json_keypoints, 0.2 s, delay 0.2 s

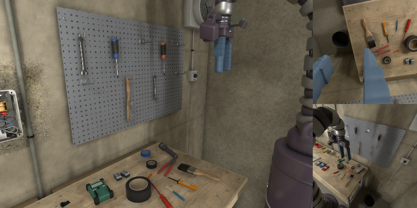R 382 78 543, 0 0 -100, 1 100 0, 64. Camera 21 874 595, 66 -71 -24, -73 -68 0
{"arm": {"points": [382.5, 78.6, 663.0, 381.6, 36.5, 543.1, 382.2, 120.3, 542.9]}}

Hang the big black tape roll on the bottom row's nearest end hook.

{"arm": {"points": [414.5, 128.4, 588.7, 414.3, 94.6, 468.7, 415.4, 162.2, 468.7]}}
